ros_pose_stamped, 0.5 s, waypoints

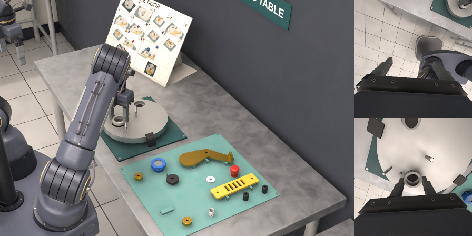R 451 66 63, 0 0 -100, 34 -94 0, 48. L 219 312 309, 0 0 -100, 0 -100 0, 110. Base. Camera -436 -1137 1172, 56 57 -60, 72 -70 1
right_pose: {position: {x: 0.4511, y: 0.0662, z: 0.0633}, orientation: {x: 0.985, y: 0.175, z: 0.002, w: 0.000}}
right_gripper: {position: 0.0481}
left_pose: {position: {x: 0.2187, y: 0.3125, z: 0.3088}, orientation: {x: 1.000, y: 0.000, z: -0.001, w: 0.000}}
left_gripper: {position: 0.1100}
base: {forward: 0.0000, left: 0.0000, turn_left: 0.000}

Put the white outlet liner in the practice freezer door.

right_pose: {position: {x: 0.4493, y: 0.0675, z: 0.0554}, orientation: {x: 0.985, y: 0.175, z: 0.002, w: 0.000}}
right_gripper: {position: 0.0420}
left_pose: {position: {x: 0.2186, y: 0.3126, z: 0.3086}, orientation: {x: 1.000, y: 0.000, z: -0.001, w: 0.000}}
base: {forward: 0.0001, left: 0.0001, turn_left: 0.000}
